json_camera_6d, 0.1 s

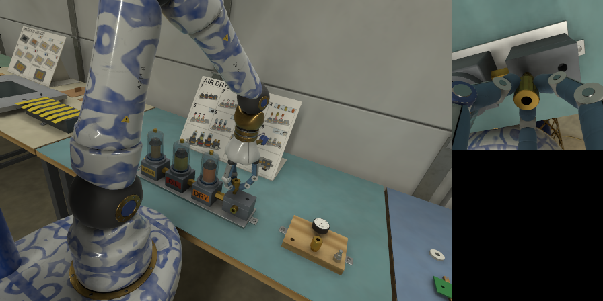R 28 94 697, -14 86 50, 28 52 -81, 15, tips 0 -16 146, 13 8 146, -14 8 146. Base. Camera 510, 13 -87 -48
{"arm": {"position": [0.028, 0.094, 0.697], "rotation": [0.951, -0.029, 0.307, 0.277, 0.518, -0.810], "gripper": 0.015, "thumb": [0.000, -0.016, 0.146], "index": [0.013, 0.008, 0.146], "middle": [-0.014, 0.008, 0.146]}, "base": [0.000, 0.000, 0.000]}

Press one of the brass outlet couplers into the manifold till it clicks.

{"arm": {"position": [0.027, 0.096, 0.698], "rotation": [0.951, -0.029, 0.307, 0.277, 0.518, -0.809], "gripper": 0.000, "thumb": [0.000, 0.005, 0.134], "index": [-0.009, -0.009, 0.130], "middle": [0.009, -0.007, 0.130]}, "base": [0.000, 0.000, 0.000]}
